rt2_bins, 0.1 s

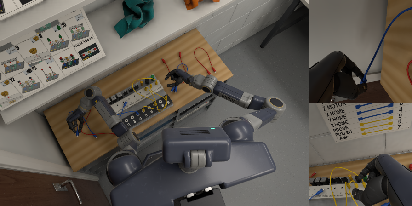R 484 -102 211, 2 76 -65, 100 -2 1, 11, tips 15 28 124, 15 66 126, 6 43 74, -10 41 66, -21 39 60. L 389 432 133, -73 17 -66, -16 -98 -8, 2, tips 13 -35 125, 16 -58 127, 6 -45 64, -10 -43 56, -22 -42 51. Base. Camera -8 133 1444, 31 -10 -95, -30 -96 1

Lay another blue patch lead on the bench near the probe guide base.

0 128 128 128 128 128 128 225 128 128 128 128 128 128 128 128 128 128 128 128 128 128 128 130 129 136 130 128 113 255 128 128 128 128 128 128 128 128 128 128 128 128 128 128 128 128 128 128
